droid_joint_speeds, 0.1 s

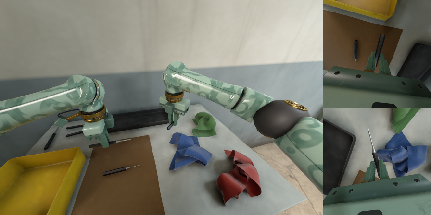R joints 108 12 -79 72 130 -128 -40, 603 -52 937, 6 -3 -100, -57 -82 0, 12. L joints 107 47 -80 110 137 -124 31, 504 211 918, 1 0 -100, 97 24 1, 12. Torso joints 190. Base. Head 0 32. Camera 226 0 1244, 85 0 -52, 0 -100 0

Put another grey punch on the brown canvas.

[0.17, -0.03, -0.25, 0.19, 0.18, 0.15, 0.80, 0.92, -0.11, -0.09, -0.08, 0.42, -0.22, 0.24, 0.35, 0.92, 0.000, 0.000, 0.000, 0.00, 0.00, 0.00]
